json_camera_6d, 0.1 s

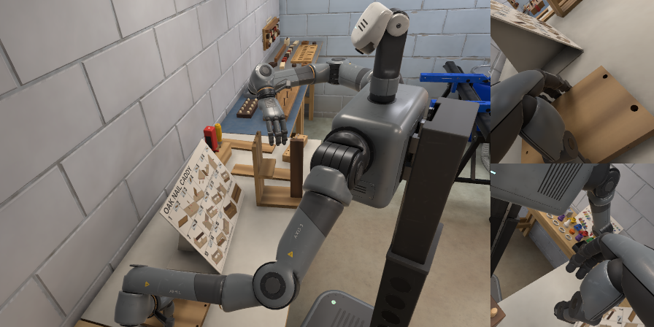R 114 -87 1098, 13 91 40, 13 38 -92, 46, tips 17 15 124, 26 78 125, 6 78 125, -15 78 121. L -198 433 958, 13 79 60, -28 61 -75, 96, tips 17 18 119, 30 -111 121, 6 -109 124, -18 -109 120. Base. Camera 892, -8 -82 -57
{"right": {"position": [0.114, -0.087, 1.098], "rotation": [0.983, -0.173, 0.062, 0.125, 0.383, -0.915], "gripper": 0.046, "thumb": [0.017, 0.015, 0.124], "index": [0.026, 0.078, 0.125], "middle": [0.006, 0.078, 0.125], "ring": [-0.015, 0.078, 0.121]}, "left": {"position": [-0.198, 0.433, 0.958], "rotation": [0.952, 0.071, -0.298, -0.279, 0.605, -0.746], "gripper": 0.096, "thumb": [0.017, 0.018, 0.119], "index": [0.030, -0.111, 0.121], "middle": [0.006, -0.109, 0.124], "ring": [-0.018, -0.109, 0.120]}, "base": [0.000, 0.000, 0.000]}

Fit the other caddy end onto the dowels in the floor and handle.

{"right": {"position": [0.097, -0.096, 1.109], "rotation": [0.988, -0.150, -0.043, 0.004, 0.298, -0.955], "gripper": 0.046, "thumb": [0.017, 0.016, 0.124], "index": [0.026, 0.078, 0.125], "middle": [0.006, 0.078, 0.125], "ring": [-0.016, 0.079, 0.121]}, "left": {"position": [-0.197, 0.436, 0.960], "rotation": [0.951, 0.067, -0.300, -0.278, 0.607, -0.745], "gripper": 0.096, "thumb": [0.016, 0.007, 0.122], "index": [0.029, -0.100, 0.125], "middle": [0.006, -0.102, 0.126], "ring": [-0.018, -0.106, 0.121]}, "base": [0.000, 0.000, 0.000]}
